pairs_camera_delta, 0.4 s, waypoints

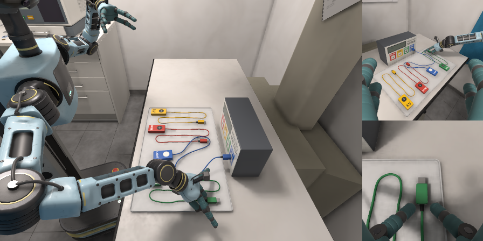R 93 261 635, 69 53 50, 1 67 -74, 112, tips 19 -92 115, 19 92 115, -19 18 131, -19 -18 131. L -260 -407 796, 62 71 -33, -73 37 -57, 112, tips 19 66 131, 19 -66 131, -19 -66 131, -19 66 131. Base. Camera 1457, 1 -74 -67

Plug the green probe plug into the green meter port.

R: position x=+0 y=+3 z=+3 thumb thumb_x=+0 thumb_y=+0 thumb_z=+0 index index_x=+0 index_y=+0 index_z=+0 middle middle_x=+0 middle_y=-6 middle_z=+0 ring ring_x=+0 ring_y=+5 ring_z=+0 | L: position x=+0 y=+0 z=+0 | base forward=+0 left=+0 turn_left=+0.0
